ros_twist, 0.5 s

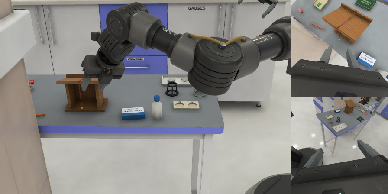R 450 -103 233, 5 85 -53, 92 17 36, 110. L 471 712 137, 60 5 -80, -28 -93 -26, 45. Camera -315 1193 580, 66 -58 -47, -67 -74 -2

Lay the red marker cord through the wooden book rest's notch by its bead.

right_twist: {linear: {x: 0.000, y: 0.000, z: 0.000}, angular: {x: 0.00, y: 0.00, z: 0.00}}
right_gripper: {position: 0.110}
left_twist: {linear: {x: -0.032, y: -0.024, z: 0.057}, angular: {x: -0.02, y: -0.05, z: 0.13}}
left_gripper: {position: 0.045}
